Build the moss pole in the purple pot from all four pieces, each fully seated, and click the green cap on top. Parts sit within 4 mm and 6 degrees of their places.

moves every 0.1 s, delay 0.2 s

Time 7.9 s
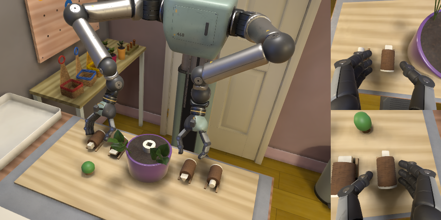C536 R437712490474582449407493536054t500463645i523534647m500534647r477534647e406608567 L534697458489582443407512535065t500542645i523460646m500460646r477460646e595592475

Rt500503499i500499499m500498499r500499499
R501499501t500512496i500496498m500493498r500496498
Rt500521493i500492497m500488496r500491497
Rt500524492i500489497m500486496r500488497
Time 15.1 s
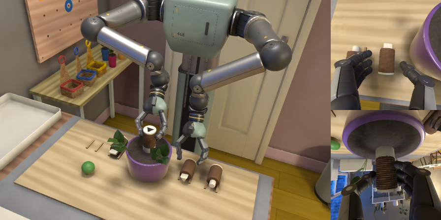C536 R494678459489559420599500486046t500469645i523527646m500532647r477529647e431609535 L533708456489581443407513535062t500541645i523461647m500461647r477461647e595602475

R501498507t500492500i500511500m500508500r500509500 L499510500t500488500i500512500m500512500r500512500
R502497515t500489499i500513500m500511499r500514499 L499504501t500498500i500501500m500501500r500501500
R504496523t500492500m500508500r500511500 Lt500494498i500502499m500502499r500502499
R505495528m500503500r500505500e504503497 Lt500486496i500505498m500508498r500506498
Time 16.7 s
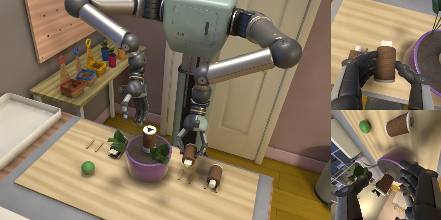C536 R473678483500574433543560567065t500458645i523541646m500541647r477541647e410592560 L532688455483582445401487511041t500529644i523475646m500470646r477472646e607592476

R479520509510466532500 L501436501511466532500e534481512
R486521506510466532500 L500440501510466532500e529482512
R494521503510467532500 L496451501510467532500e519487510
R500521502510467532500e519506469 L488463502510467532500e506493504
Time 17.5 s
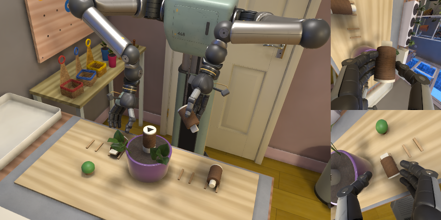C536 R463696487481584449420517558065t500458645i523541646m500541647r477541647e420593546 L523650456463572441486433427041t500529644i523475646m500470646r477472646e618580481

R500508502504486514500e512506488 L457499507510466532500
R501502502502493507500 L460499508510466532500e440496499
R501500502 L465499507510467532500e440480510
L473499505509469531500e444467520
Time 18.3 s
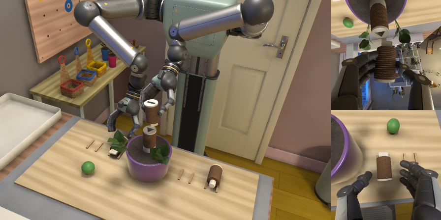C536 R463700487474582449407493537065t500458645i523541646m500541647r477541647e425596540 L494650460468558425590493456041t500529644i523475646m500470646r477472646e570563489

hold
hold
hold
L501499502
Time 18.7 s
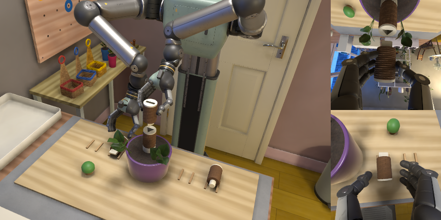C536 R463700487474582449407493537065t500458645i523541646m500541647r477541647e425596540 L494650459470558425593499463041t500529644i523475646m500470646r477472646e567561491

hold
L501499502500500501500
hold
hold
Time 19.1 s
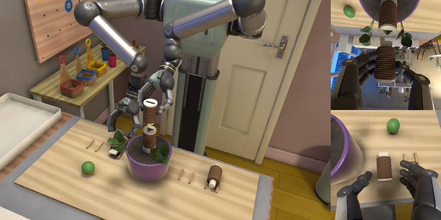C536 R463700487474582449407493537065t500458645i523541646m500541647r477541647e425596540 L494649460470558425593500462041t500529644i523475646m500470646r477472646e568561491

hold
hold
R502499500
hold
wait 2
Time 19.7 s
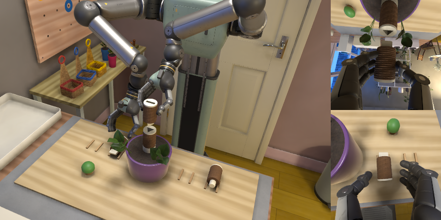C536 R463700487474582449407493537065t500458645i523541646m500541647r477541647e426596540 L494650460469558425593500462041t500529644i523475646m500470646r477472646e568561491

L501500501
L502502501
L502504501
L501504501501500500500
L501504501
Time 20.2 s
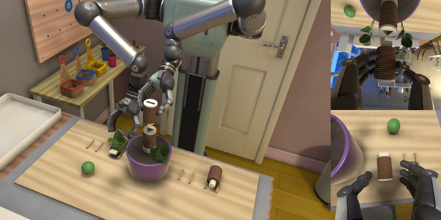C536 R463700487474582449407493537065t500458645i523541646m500541647r477541647e426596540 L494650459469558425593500463041t500529644i523475646m500470646r477472646e567562490

L502504501
L502504501501499499500
L501504502
L501504502500500500500
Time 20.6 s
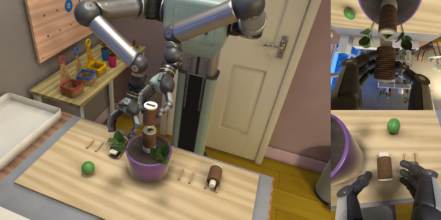C536 R463700487474582449407493537065t500458645i523541646m500541647r477541647e426596540 L494653459470559425593500463041t500529644i523475646m500470646r477472646e567564490

L501504501
L501504501
L501505501
L501505501
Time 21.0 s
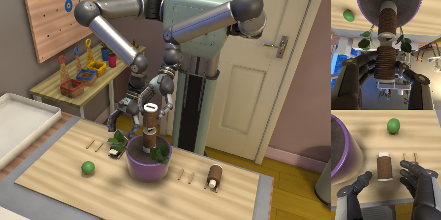C536 R463700487474582449407493537065t500458645i523541646m500541647r477541647e425596540 L494655460470560426593500463041t500529644i523475646m500470646r477472646e566565489

L501504501
L502504501
L502504501
L502504500t500478493i500511496
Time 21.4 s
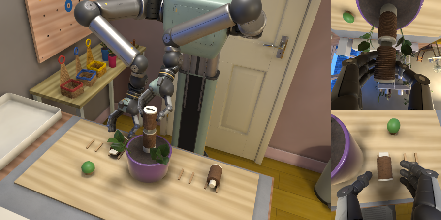C536 R463700487474582449407493537065t500458645i523541646m500541647r477541647e425596540 L494657460470560426593500463041t500529644i523475646m500470646r477472646e565567489

L501504500
L501505501e497502500
L501505501
L501504501
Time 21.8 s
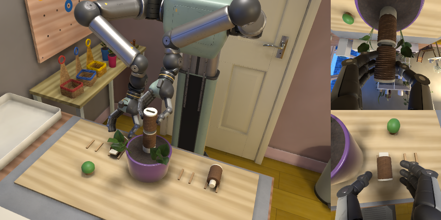C536 R463700487474582449407493537065t500458645i523541646m500541647r477541647e425596540 L494660460470560426593500463041t500529644i523475645m500470646r477473646e564568489

L501504501
L502504501
L502504501
hold
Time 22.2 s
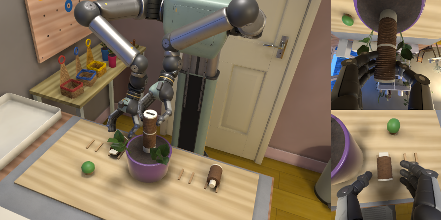C536 R463700487474582449407493537065t500458645i523541646m500541647r477541647e426596540 L494661460470560425593500463041t500529644i523475645m500470646r477473646e563569488

hold
R501503499 L501503501t500485496i500507498m500510498r500508498
R501507497 L501502501t500496500i500502500m500502500r500502500
R500514494 L501501501t500501500i500499500m500499500r500499500
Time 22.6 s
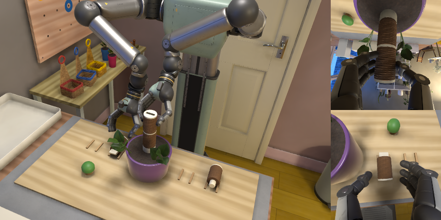C536 R463700487474582449407493537065t500458645i523541646m500541647r477541647e426596540 L494662460470559425593500463041t500529644i523475645m500470646r477473646e563569488

R499520491t500502500i500498501m500498500r500498500e500519498 L502500501
R499523492t500505500i500495501m500495500r500495500e499522500 Lt500500499i500499500m500499500r500499500
R499520495t500509500i500491500m500491500r500491500 Lt500501500i500499500m500499500r500499500
R499512498t500511500i500489500m500489500r500489500 L502499503t500503500i500496500m500497500r500497500
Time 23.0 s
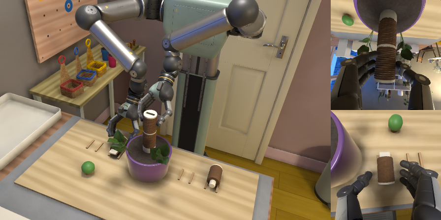C536 R463708484474582449407493537064t500458645i523540646m500540647r477540647e426603539 L494662460470560426593500463045t500531645i523473645m500468646r477471646e564569488

R501505501t500512500i500488500m500488500r500488500e497510503 L503499507t500508500i500490501m500492500r500491500
R501501501t500502500i500499500m500499500r500499500e497508504 L506497515t500511500i500487501m500490500r500488500
Rt500507498i500497499m500497499r500497499 L509496521m500493500r500491500e491489509
Rt500515496i500494498m500492498r500494498 L511495525m500497500e489486512
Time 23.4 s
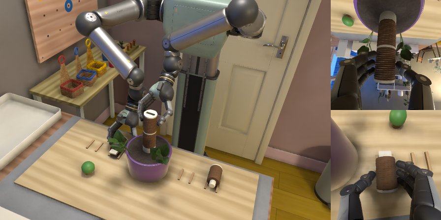C536 R462713482474582449407493537044t500468645i523528647m500530647r477529647e425607540 L495662461470560426593500463053t500535644i523468646m500464646r477466646e563568489

Rt500524492i500488497m500486496r500488497 L513496525500501498500r500499500e492490509
Rm500485496r500488497 L517497516499507493500
R502498500t500523492i500488497m500483496r500487497 L523497505497513487500
R502496500500500501500r500487497e498502500 L533499495495519481500
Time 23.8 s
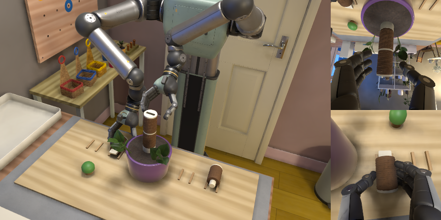C536 R462713483474582449407493537042t500471644i523527646m500531646r477528646e425607540 L499660471470561426592498461065t500542644i523460646m500459646r477460646e560563493

R502491500e498502503 L539499488494524477500
R502479501499502499500e494495505 L542499485494527475500
R502465501499504496500e491484507 L543499485494527474500
R501454500497510491500e489477511 L542499486494527474500
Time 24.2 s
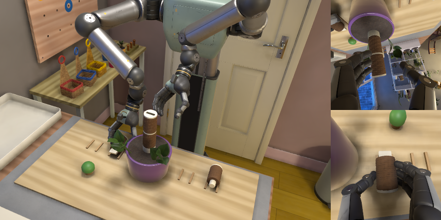C536 R462711482473582449407493537041t500471644i523526646m500530646r477528646e424606541 L513660468466565431571469436065t500542644i523460646m500459646r477460646e583559488

R500448501495517484500e484475519 L541500487494527474500
R499443501493523478500e482474523 L541503486494528473500
R499439501491528474500e482470528 L542510485493529472500
R499437500490532471500e483472531 L544517484493529472500e556527505
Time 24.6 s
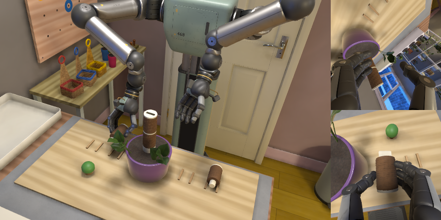C536 R462690482479583449416512554041t500471644i523526646m500530646r477528646e417595549 L532660462466572439524444421065t500542644i523460646m500459646r477460646e615560488

R501439500490532470500e484479531 L543522485493529472500e553542503
R502439499490532470500e487482529 L541527486493530471500e546550502
R507435494489533469500e494481521 L536529488493531470500e532549500
R515437489489534469500e502480508 L527529491493531470500e515540496
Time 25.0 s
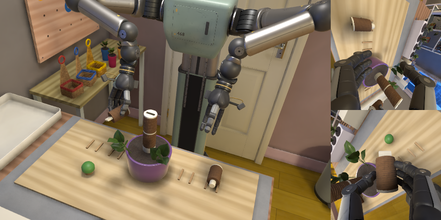C536 R463663482490582444463549578041t500471644i523526646m500530646r477528646e410585563 L550668455472579445464438430065t500542644i523460646m500459646r477460646e638577491

R523445483490534469500e510481492 L515529496492531470500e494527490
R531455477489534469500e517484480 L505529499492531470500e481518483
R535472474489534468500e522490470 L499529501493531470500
R536488474489534468500e525493466 L499529501493531471500e468513482
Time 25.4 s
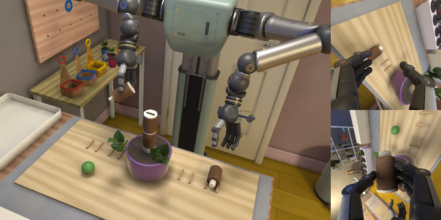C536 R471638476497575434530564571041t500471644i523526646m500530646r477528646e414576561 L560682452483583447415460465065t500542644i523460646m500459646r477460646e638590487

R534496476489533469500e530491466 L499528501492530472500e470518484
R532499480489533469500e534485469 L500527503493529473500e469517486
R527499484488534468500e537481473 L500520503494524477500e476518490
R520498488489532470500e538478478 L500513502496517483500e484516494
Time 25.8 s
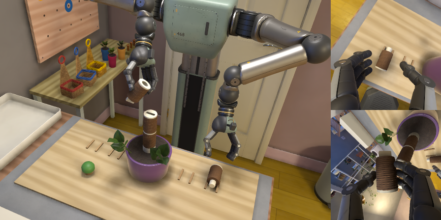C536 R486632465495566425584543532041t500471644i523526646m500530646r477528646e427571547 L560695451494582443401501511065t500542644i523460646m500459646r477460646e625596480

R513499493491526475500e533480485 L500507502498510491500
R507499496494519482500e525485491 L500501502499503497500
R503499499496511490500e516490496
Re508492500
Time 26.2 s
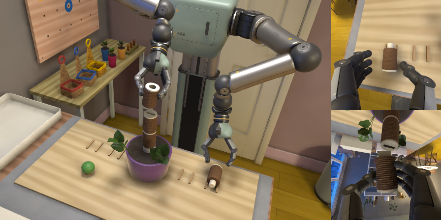C536 R494633459487559420599507488041t500471644i523526646m500530646r477528646e441562540 L561700452498580440408522533065t500542644i523460646m500459646r477460646e621600479

hold
R499499502500500499500
R500500502
hold
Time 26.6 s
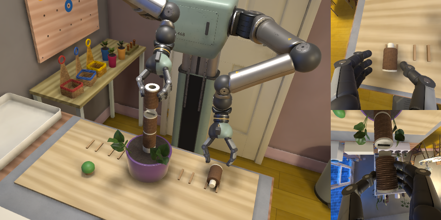C536 R494632459485558420598501482041t500471644i523526646m500530646r477528646e443560541 L560700452499580440408523532065t500542644i523460646m500459646r477460646e621600478

hold
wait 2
R499499502 L499499501
R498499503 L498499502
hold
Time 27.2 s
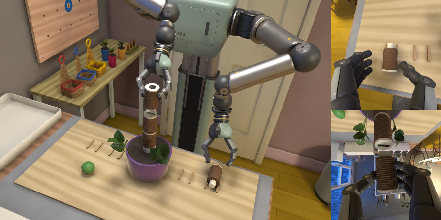C536 R494632459485558420598500482041t500471644i523526646m500530646r477528646e443560541 L560700452499580440408523532065t500542644i523460646m500459646r477460646e621600478

hold
hold
hold
R500501502
R499503501501500500500
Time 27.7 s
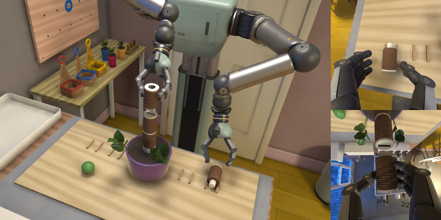C536 R494632459485558420598500482041t500471644i523526646m500530646r477528646e443560541 L560700452499580440408522532065t500542644i523460646m500459646r477460646e620600478

R499504501
R499503502
R499504502500500499500
R499504502
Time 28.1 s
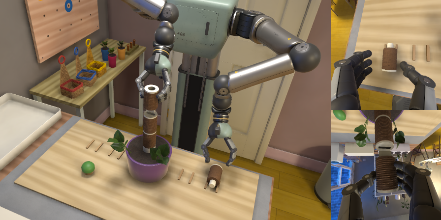C536 R494634459485559421598500482041t500471644i523526646m500530646r477528646e443561540 L560700452499580440408523532065t500542644i523460646m500459646r477460646e620600478

R499504502
R499504502
R500504501
R500504501
